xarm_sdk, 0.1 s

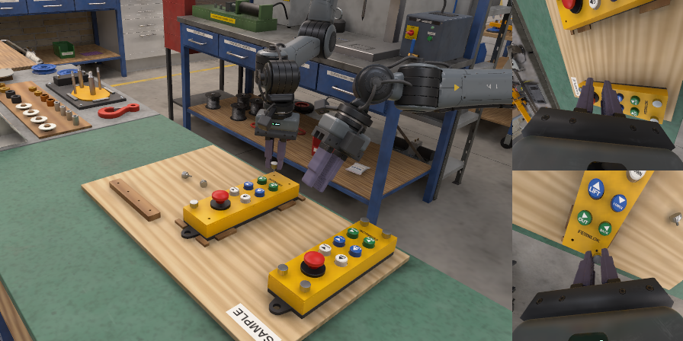R 385 40 93, 0 0 -100, 76 -65 0, 16. L 430 250 158, 53 1 -85, -84 16 -52, 18. Base. Camera 911 821 565, -46 -75 -47, -87 50 5
right.set_servo_cartesian([384.9, 40.4, 92.7, 180.0, -0.2, 49.1])
right.set_gripper_position(149)
left.set_servo_cartesian([430.2, 250.4, 158.3, -148.5, 5.0, -97.5])
left.set_gripper_position(165)
base.move(0.0, 0.0, 0.0)

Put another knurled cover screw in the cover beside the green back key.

right.set_servo_cartesian([384.9, 40.4, 88.7, 180.1, -0.2, 49.2])
right.set_gripper_position(0)
left.set_servo_cartesian([429.9, 250.2, 158.2, -148.5, 5.0, -97.5])
